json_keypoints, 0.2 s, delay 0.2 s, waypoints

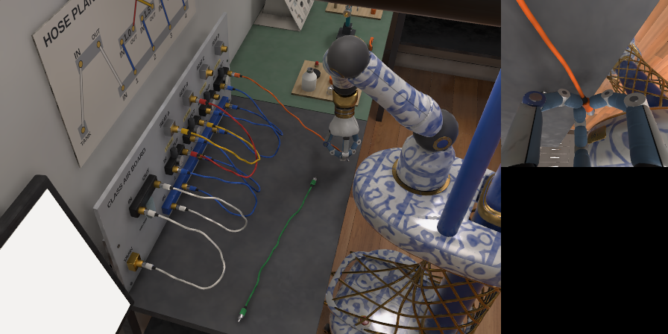R 302 -30 857, -19 22 -96, -98 -9 17, 8, tips 0 -11 130, 10 10 131, -10 -2 130. Base. Camera -54 1099 2029, 36 -59 -72, -86 -52 -1
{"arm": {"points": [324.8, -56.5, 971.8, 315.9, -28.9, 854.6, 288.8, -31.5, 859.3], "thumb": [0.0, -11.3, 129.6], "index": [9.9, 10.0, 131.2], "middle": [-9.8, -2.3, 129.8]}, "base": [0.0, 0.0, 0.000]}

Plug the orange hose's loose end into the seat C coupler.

{"arm": {"points": [373.1, -37.4, 1024.4, 352.5, -15.8, 907.8, 334.6, -24.1, 911.1], "thumb": [0.0, 0.8, 121.7], "index": [-9.3, -6.0, 113.2], "middle": [10.2, -5.3, 113.8]}, "base": [-0.3, -0.1, -0.001]}
